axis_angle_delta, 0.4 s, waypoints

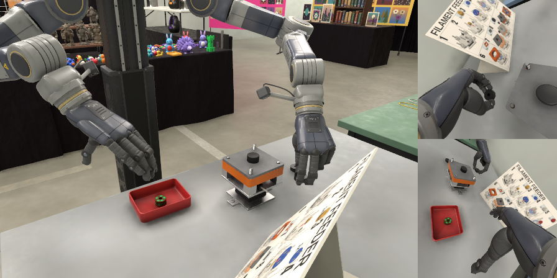R 439 -219 169, 0 0 -100, 73 68 0, 96, tips 16 -24 117, 21 117 118, 4 118 119, -12 118 115, -28 115 95. L 590 144 102, 0 1 -100, -82 57 0, 21, tips 15 -28 124, 24 -65 125, 6 -63 125, -10 -41 57, -22 -41 52. Base. Camera 955 -346 472, -75 49 -44, 55 84 0

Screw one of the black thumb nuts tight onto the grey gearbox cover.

right position: 0.0 0.0 0.0; rotation: 0.62 0.26 0.74 0.5; thumb: 0.0 -0.1 -0.1; index: 0.0 0.1 -0.1; middle: 0.0 0.0 0.0; ring: 0.0 0.0 0.0; little: 0.0 0.0 0.0
left position: -4.1 -6.1 4.6; rotation: -0.02 0.03 1.00 11.6; gripper: 0.6; thumb: 0.3 -2.4 -0.8; index: -0.2 1.3 -0.4; middle: 0.0 1.1 -0.4; ring: 0.0 0.0 0.0; little: 0.0 0.0 -0.1
base: 0.0 0.0 0.0
